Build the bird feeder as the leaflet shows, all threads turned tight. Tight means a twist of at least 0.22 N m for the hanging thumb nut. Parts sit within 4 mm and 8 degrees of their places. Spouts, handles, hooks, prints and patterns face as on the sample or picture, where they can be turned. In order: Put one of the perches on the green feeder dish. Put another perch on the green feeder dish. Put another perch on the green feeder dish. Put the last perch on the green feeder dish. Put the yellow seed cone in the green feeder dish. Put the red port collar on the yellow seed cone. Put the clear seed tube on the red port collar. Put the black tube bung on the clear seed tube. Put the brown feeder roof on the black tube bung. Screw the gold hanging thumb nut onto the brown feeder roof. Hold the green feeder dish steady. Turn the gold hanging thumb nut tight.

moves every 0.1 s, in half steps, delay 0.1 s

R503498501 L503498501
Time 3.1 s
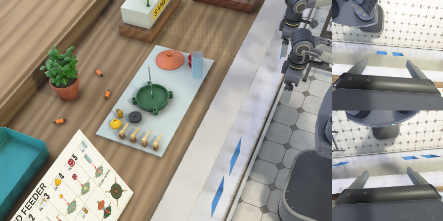C550 R606840617500600500458500409110e680789642 L592814531500600500458500409110e663788526

R503494501 L503494501
R503480501e500482500 L503480501e500482500
R502464499e500464500 L504462500e501464502
R504448498e500454500 L504448500e500454500
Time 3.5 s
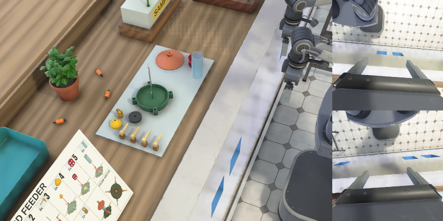C550 R606836617500600500458500409110e680786642 L592810531500600500458500409110e663784526

R504446500e500456500 L504446500e496456497
R503450501e500456500 L503450501e496458497
R503454501e500456500 L503454501e499456498
R503464501e500456500 L503462501e504456503
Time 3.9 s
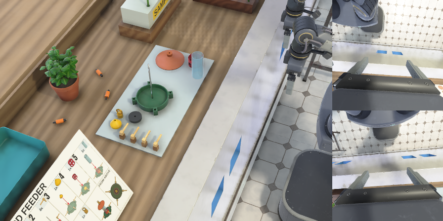C550 R606826617500600500458500409110e680777642 L592800531500600500458500409110e662775525

R503476501e503464501 L503476501e507464505
hold
hold
hold
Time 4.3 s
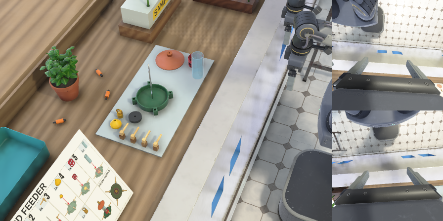C550 R606823617500600500458500409110e680772642 L592797532500600500458500409110e663771526

hold
hold
B501503496
B504511486
B508522473
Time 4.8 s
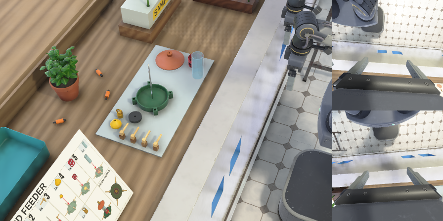C550 R606823618500600500458500409110e680773641 L592797532500600500458500409110e661771525

R498500496 B512533459
B516543446
B519551436
B522556429
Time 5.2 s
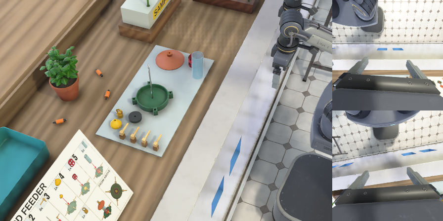C550 R602823618500600500449500414110e678772634 L578797534500600500449500414110e648771520

B524559424
B525561422
B524561422
B524560424
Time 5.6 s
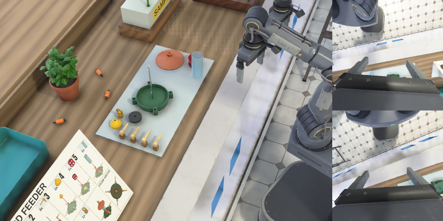C550 R591823619500600500429500429110e667772614 L548797543500600500429500429110e608771513

B521554431
B519548439
B516541447
B511531461
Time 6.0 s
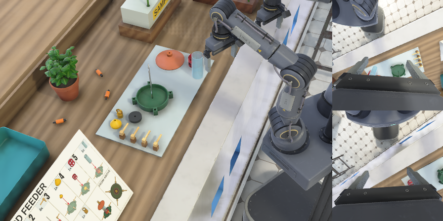C550 R583823622500600500417500444110e658772604 L526797556500600500417500444110e581771515

B507521474
B503509488
hold
hold
